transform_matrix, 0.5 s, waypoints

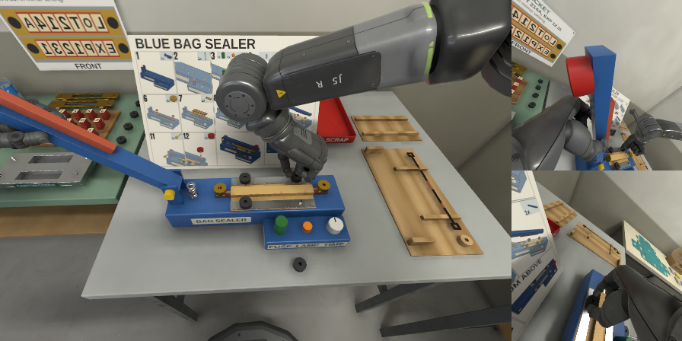R 451 -116 87, 1 0 -100, -14 -99 0, 8, tips 14 30 124, 15 63 126, 6 44 65, -10 42 58, -22 41 53. L 432 270 242, -3 -99 -17, -100 3 0, 16, tips 15 -24 124, 15 -66 126, 6 -45 62, -10 -43 55, -22 -41 51. Base. Head -4 40. Camera 166 -3 445, 63 -6 -77, -7 -100 2
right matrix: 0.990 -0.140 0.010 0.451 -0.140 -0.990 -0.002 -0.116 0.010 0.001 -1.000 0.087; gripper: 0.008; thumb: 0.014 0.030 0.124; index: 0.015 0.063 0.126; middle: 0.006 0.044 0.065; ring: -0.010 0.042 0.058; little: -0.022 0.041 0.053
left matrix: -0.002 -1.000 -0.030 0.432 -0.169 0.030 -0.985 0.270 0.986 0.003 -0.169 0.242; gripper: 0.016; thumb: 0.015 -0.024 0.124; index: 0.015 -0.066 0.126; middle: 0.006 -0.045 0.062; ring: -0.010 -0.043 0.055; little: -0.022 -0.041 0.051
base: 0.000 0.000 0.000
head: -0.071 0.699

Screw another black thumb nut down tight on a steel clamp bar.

right matrix: 0.274 -0.962 0.005 0.451 -0.962 -0.274 -0.001 -0.117 0.002 -0.005 -1.000 0.085; gripper: 0.000; thumb: 0.017 0.036 0.123; index: 0.016 0.056 0.124; middle: 0.007 0.044 0.067; little: -0.021 0.040 0.053
left matrix: -0.003 -1.000 -0.030 0.432 -0.170 0.030 -0.985 0.270 0.986 0.002 -0.170 0.243; gripper: 0.001; thumb: 0.018 -0.039 0.120; index: 0.017 -0.051 0.122; little: -0.021 -0.041 0.051
